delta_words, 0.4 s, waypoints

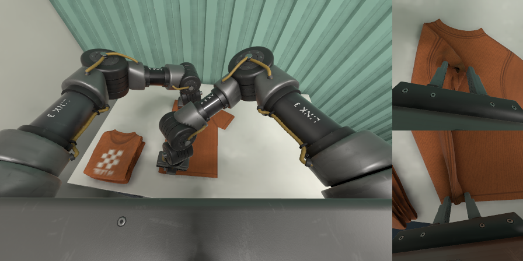R -109 595 183, -26 97 2, 96 26 -8, 30. L -32 583 496, -4 90 42, 99 9 -8, 42. Base. Head 0 58. Camera 622, 0 85 53, 100 0 0

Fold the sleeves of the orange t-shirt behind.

R near 1 close 3 L near 1 tipaway 0 close 6 B500500500
